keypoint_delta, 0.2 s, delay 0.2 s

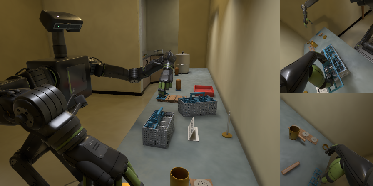R -66 304 299, 1 100 1, 98 -1 -18, 77, tips 15 1 124, 24 93 126, 6 93 125, -10 40 66, -21 39 60. L 126 319 1044, -1 100 0, 31 1 95, 53, tips 15 -10 124, 24 -79 125, 7 -79 125, -10 -42 56, -22 -42 51. Base. Camera 530, -1 29 96, 100 3 0

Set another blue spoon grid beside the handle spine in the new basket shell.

R501499502494500500503500498t500500500i500500500m500500500r500500500l501500499 L500500502496500485505500513t501477497i499513498m500512497r500501500l501501500 B493449482
